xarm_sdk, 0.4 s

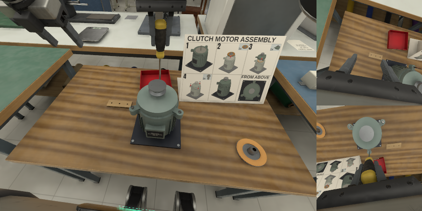R 482 42 328, 0 0 -100, -12 99 0, 29. L 467 321 318, 41 2 -91, 4 -100 0, 70. Base. Head 6 51. Camera 116 8 489, 63 7 -78, 11 -99 0
right.set_servo_cartesian([482.0, 41.6, 327.9, -180.0, -0.2, -173.1])
right.set_gripper_position(223)
left.set_servo_cartesian([466.7, 321.5, 318.1, -179.8, -24.3, 2.0])
left.set_gripper_position(538)
base.move(0.0, 0.0, 0.0)
head.move(6.2, 50.9)

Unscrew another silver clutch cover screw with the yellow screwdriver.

right.set_servo_cartesian([482.6, 41.4, 334.8, -180.0, -0.2, -208.1])
right.set_gripper_position(4)
left.set_servo_cartesian([466.6, 321.4, 318.2, -179.8, -24.3, 2.0])
base.move(0.0, -0.1, 0.0)
